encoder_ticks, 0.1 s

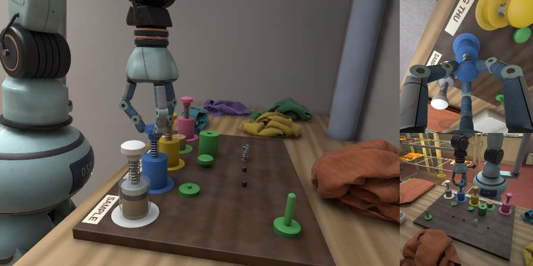R joints 33 4 127 6 42 -32, 293 -189 144, 1 0 -100, 100 -8 1, 30, tips 0 -22 144, 21 12 144, -20 12 145. Torso joints 294. Base. Camera 368 -687 297, 3 95 -31, 100 -2 4
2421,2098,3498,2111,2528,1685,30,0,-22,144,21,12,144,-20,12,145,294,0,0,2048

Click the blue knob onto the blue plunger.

2419,2122,3503,2115,2503,1682,15,0,5,129,-13,-8,121,15,-9,119,293,0,0,2048
